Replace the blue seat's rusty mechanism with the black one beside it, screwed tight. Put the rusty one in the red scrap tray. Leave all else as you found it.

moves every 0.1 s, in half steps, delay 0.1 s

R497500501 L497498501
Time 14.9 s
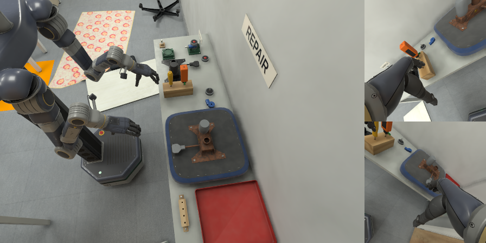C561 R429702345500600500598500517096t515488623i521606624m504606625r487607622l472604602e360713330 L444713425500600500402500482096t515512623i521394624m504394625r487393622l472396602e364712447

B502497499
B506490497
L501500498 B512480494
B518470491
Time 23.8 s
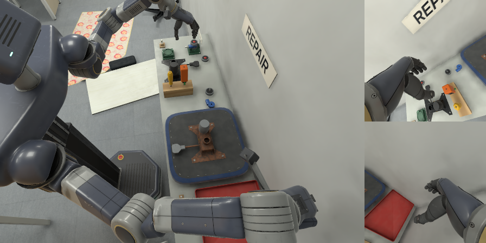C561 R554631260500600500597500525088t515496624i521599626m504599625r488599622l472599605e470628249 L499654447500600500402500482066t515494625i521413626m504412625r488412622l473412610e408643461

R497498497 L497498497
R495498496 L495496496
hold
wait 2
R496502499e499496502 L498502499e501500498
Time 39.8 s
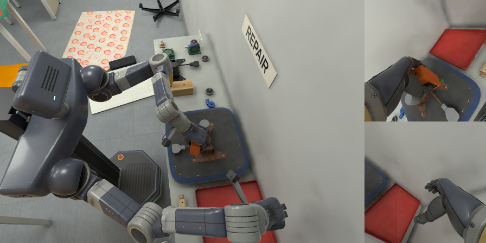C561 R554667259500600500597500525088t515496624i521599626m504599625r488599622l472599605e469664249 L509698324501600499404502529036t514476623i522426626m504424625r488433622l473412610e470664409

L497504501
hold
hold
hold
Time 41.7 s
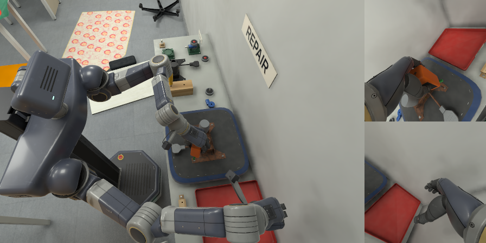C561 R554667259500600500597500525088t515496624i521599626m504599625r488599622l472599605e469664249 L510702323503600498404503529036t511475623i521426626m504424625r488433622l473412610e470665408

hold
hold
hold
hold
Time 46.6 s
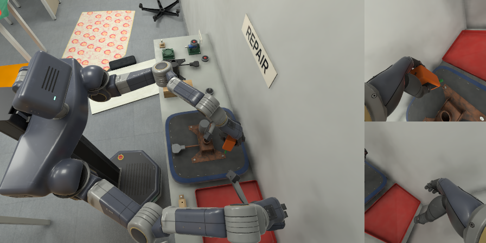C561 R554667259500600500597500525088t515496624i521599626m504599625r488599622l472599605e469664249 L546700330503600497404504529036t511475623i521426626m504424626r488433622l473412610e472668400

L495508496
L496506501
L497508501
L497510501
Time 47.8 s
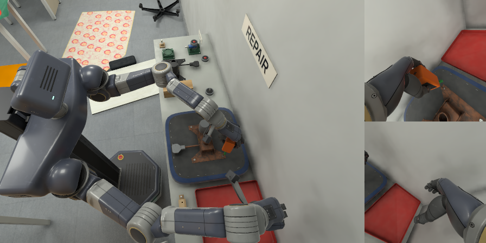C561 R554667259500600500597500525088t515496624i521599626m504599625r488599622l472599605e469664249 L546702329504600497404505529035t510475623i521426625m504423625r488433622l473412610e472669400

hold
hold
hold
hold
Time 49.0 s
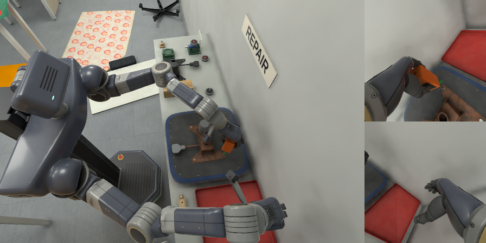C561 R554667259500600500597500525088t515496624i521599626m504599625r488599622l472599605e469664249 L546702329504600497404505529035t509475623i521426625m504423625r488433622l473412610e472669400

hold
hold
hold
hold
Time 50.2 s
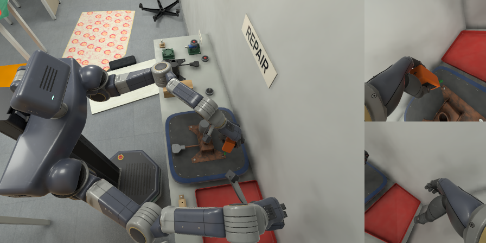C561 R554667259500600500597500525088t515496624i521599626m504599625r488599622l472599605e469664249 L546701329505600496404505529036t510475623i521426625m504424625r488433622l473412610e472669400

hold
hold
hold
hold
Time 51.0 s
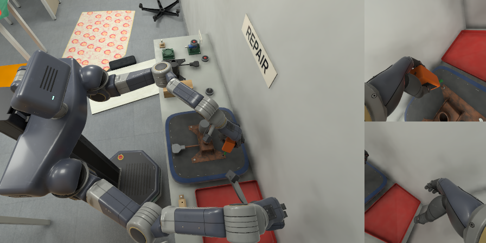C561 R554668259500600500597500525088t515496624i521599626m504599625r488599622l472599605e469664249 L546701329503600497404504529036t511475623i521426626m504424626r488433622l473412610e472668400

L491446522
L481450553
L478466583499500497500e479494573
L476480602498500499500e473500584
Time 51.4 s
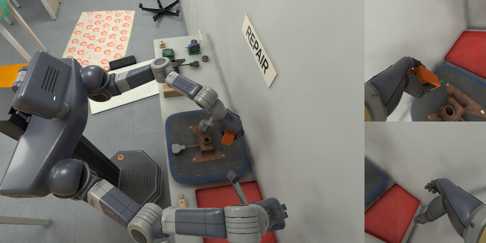C561 R554667259500600500597500525088t515496624i521599626m504599625r488599622l472599605e469664249 L543692339504600497404505529036t511475623i521426626m504424626r488433622l473412610e470665409

L475490605e467506584
L475492605e462512580
L473494605e460512573
L476502597e458516566
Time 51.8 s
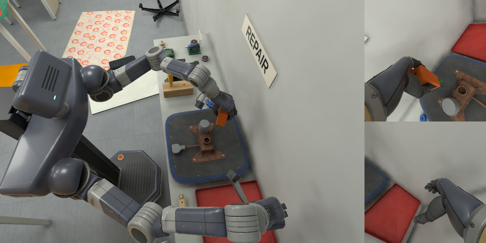C561 R554667259500600500597500525088t515496624i521599626m504599625r488599622l472599605e469664249 L538690363504600496404505529036t511475623i521426626m504424626r488433622l473412610e461667428

L479512586
L484526556498500499500
L492536527
L498532508
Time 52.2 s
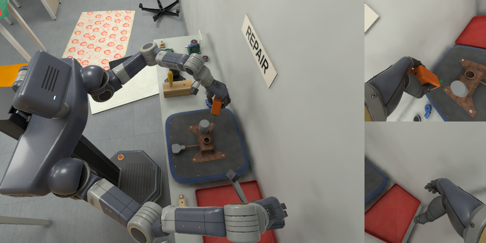C561 R554667259500600500597500525088t515496624i521599626m504599625r488599622l472599605e469664249 L535696376504600495404505528036t511475623i521426626m504424626r488434622l473412610e454673437

L498518499
L496508499
L496504499
hold
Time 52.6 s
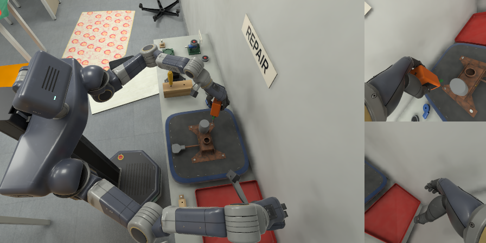C561 R554667259500600500597500525088t515496624i521599626m504599625r488599622l472599605e469664249 L535699376504600495404505528036t511475623i521426626m504424626r488434622l473412610e454675438

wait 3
L497496501
Lt505463485
hold
hold
L494500500
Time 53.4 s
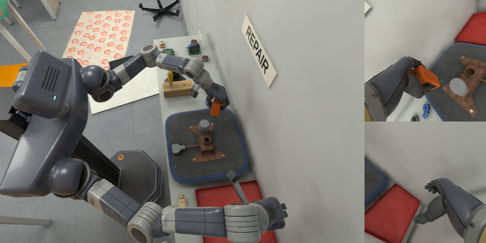C561 R554667259500600500597500525088t515496624i521599626m504599625r488599622l472599605e469664249 L535699376504600495404505529036t511475623i521426626m504424626r488433622l473412610e454675438

L492504499
L494508500
L496508501
L498508499
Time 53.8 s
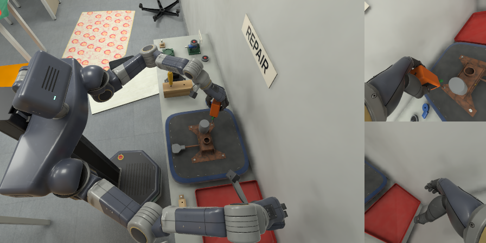C561 R554667259500600500597500525088t515496624i521599626m504599625r488599622l472599605e469664249 L534701376504600495404505529036t511475623i521426626m504424626r488433622l473412610e453676438

L498510499e500498500
L496512501e500500500
L496518501
L497518501
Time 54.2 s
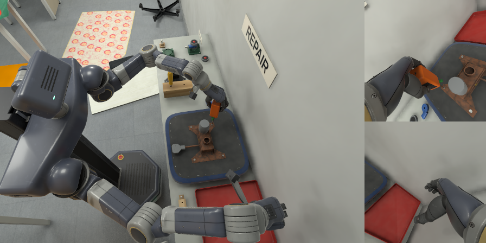C561 R554667259500600500597500525088t515496624i521599626m504599625r488599622l472599605e469664249 L534702376505600495404506529036t510475623i521426625m504424625r488433622l473412610e453676439

hold
L499518502
hold
hold
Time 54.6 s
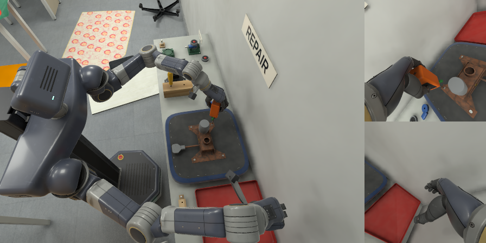C561 R554667259500600500597500525088t515496624i521599626m504599625r488599622l472599605e469664249 L535702376505600495404507529035t510475623i521426625m504424625r488433622l473412610e453676439

hold
L497520503501500504500
hold
Lt509464486
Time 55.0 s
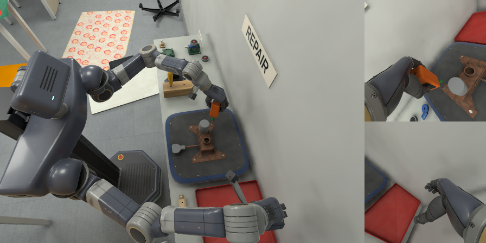C561 R554667259500600500597500525088t515496624i521599626m504599625r488599622l472599605e469664249 L535702376505600495404506529035t509475623i521426625m504423625r488433622l473412610e453676438

hold
hold
hold
hold
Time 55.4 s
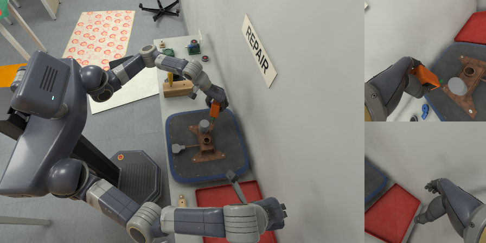C561 R554667259500600500597500525088t515496624i521599626m504599625r488599622l472599605e469664249 L534702376505600495404506529036t511475623i521426625m504424625r488433622l473412610e453676438

hold
hold
hold
hold
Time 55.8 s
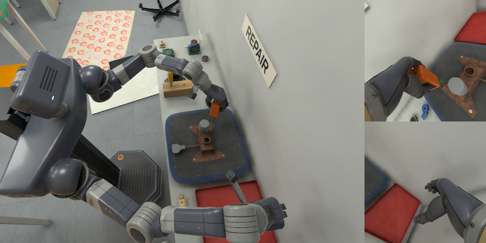C561 R554667259500600500597500525088t515496624i521599626m504599625r488599622l472599605e469664249 L534701376505600495404506529036t511475623i521426625m504424625r488433622l473412610e453676438

hold
hold
hold
hold
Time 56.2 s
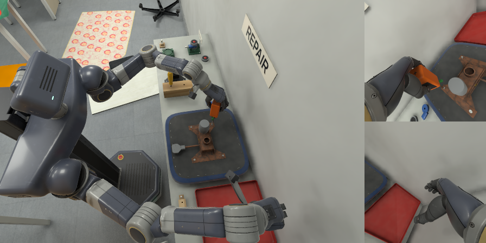C561 R554667259500600500597500525088t515496624i521599626m504599625r488599622l472599605e469664249 L535701376505600495404506529036t511475623i521426625m504424625r488433622l473412610e453676438

hold
hold
hold
hold
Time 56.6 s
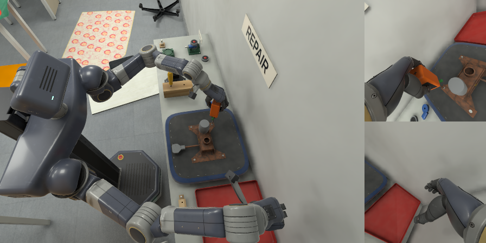C561 R554667259500600500597500525088t515496624i521599626m504599625r488599622l472599605e469664249 L535701376505600495404506529036t511475623i521426625m504424625r488433622l473413610e453676438

hold
hold
L497510503
L497496503
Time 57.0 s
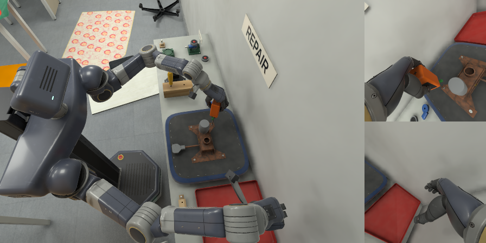C561 R554667259500600500597500525088t515496624i521599626m504599625r488599622l472599605e469664249 L534701376505600495404506529036t511475623i521426625m504424625r488433622l473413610e453676438

L499480502
L496462501
L490452505501498498500
L485452514501494498500
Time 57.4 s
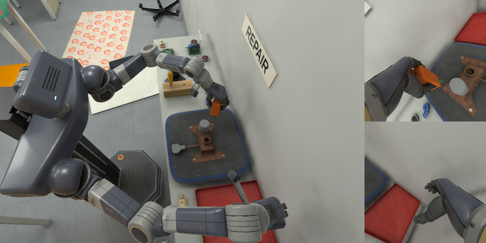C561 R555667259500600500597500525088t515496624i521599626m504599625r488599622l472599605e469664249 L535696376503600496404504528036t512476623i521426625m504424625r488434622l473413610e454672438

L478452537500490500500e483472515
L466454561500486500500e465470531
L457466577500484500500
L452480585500484500500
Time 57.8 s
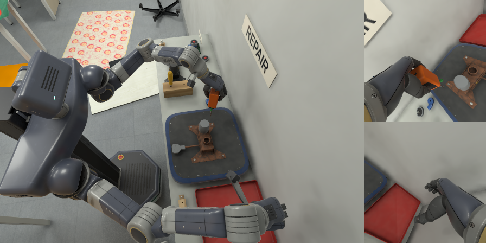C561 R554667259500600500597500525088t515496624i521599626m504599625r488599622l472599605e469664249 L529687386504600496402505520036t513476623i521426625m504424625r488434622l473413610e446668444

L451490587499484502500
L449494587499484502500e439506539
L449496587500484500500e434504538
L451496587500484500500
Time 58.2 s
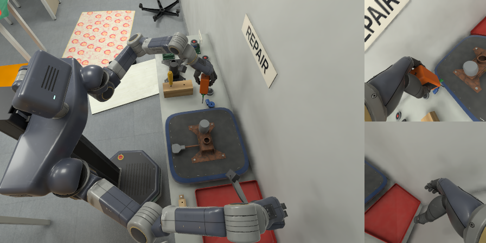C561 R554667259500600500597500525088t515496624i521599626m504599625r488599622l472599605e469664249 L518685406504600496400505507036t513476623i521426625m504424625r488434622l473413610e431669454

L451496587502484501500
L449496587502484501500t505463485
L450496585499486502500e440510519
L452496585499486502500e438510516
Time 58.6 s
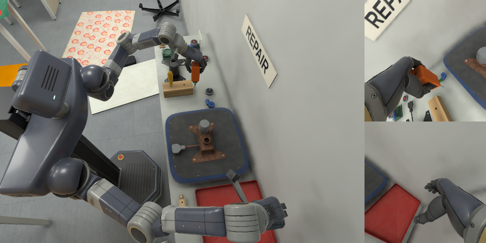C561 R554667259500600500597500525088t515496624i521599626m504599625r488599622l472599605e469664249 L508685426505600497400505495036t513476623i521426625m504424625r488434622l473413610e417673460

L453500584500484500500e439512512
L454508580502482501500e447514508
L464516562502484501500e459518504
L477522539500488500500e472514502
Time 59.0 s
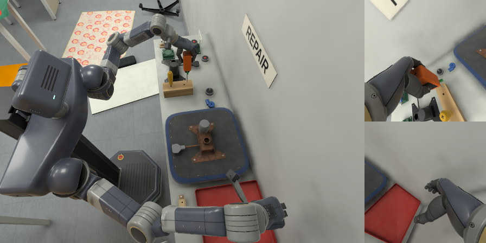C561 R554667259500600500597500525088t515496624i521599626m504599625r488599622l472599605e469664249 L498686444505600498402504482036t512476623i521426625m504424625r488434622l473413610e404677462

L488524517500494500500
L494522505t504463485
L496518499502498501500
L496512499
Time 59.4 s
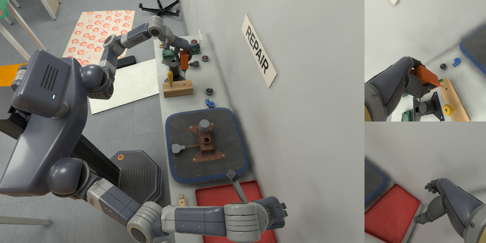C561 R554667259500600500597500525088t515496624i521599626m504599625r488599622l472599605e469664249 L496692448505600498402504478036t512476623i521426625m504424625r488434622l473413610e401680462

L496506499500500500500
L498502499
L499500497
hold
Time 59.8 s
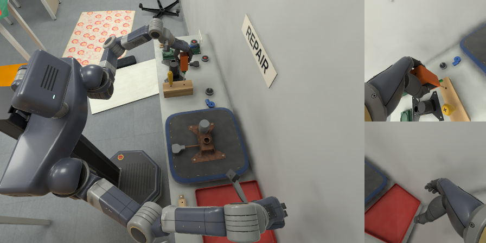C561 R554667259500600500597500525088t515496624i521599626m504599625r488599622l472599605e469664249 L496694448504600498403504478036t511476623i521426625m504424626r488433622l473413610e401681462

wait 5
L497496497
hold
hold
hold
L497508497
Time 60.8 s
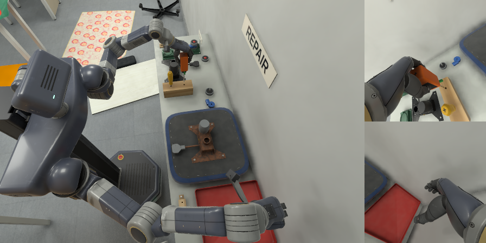C561 R554667259500600500597500525088t515496624i521599626m504599625r488599622l472599605e469664249 L496694448504600498403504478036t511476623i521426625m504424626r488433622l473413610e401681462

L497522497
L497526497
L497522497
L499520497
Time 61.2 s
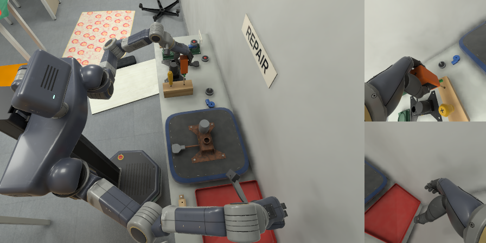C561 R554667259500600500597500525088t515496624i521599626m504599625r488599622l472599605e469664249 L495700447504600498402504478036t511476623i521426625m504424626r488433622l473413610e400685461

L498522499e496514499
L496532499e492520498
L496544499e493524496
L498546499e491528495
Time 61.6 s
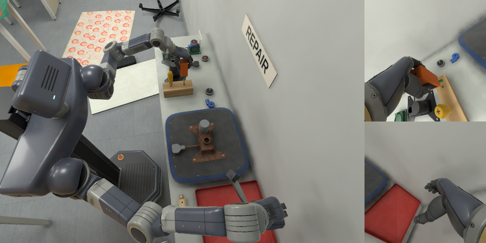C561 R554667259500600500597500525088t515496624i521599626m504599625r488599622l472599605e469664249 L495708448504600498403504478036t511476623i521426625m504424626r488433622l473413610e398690461

L499542497e495526494
L499532497e497522495
L498520499e497514497
L496508499e498506499
